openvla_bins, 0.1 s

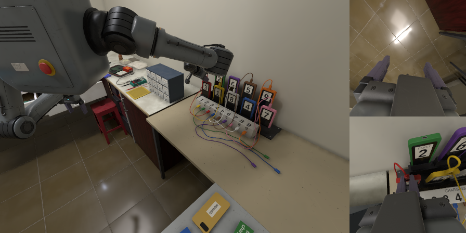R 210 -251 1086, 59 26 77, 62 46 -63, 11. L -630 -35 1045, 5 78 62, 98 7 -18, 94. Base. Camera 672, -5 -78 -62

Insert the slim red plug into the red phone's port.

128 128 128 128 128 128 1 128 128 128 128 128 128 255 128 128 128
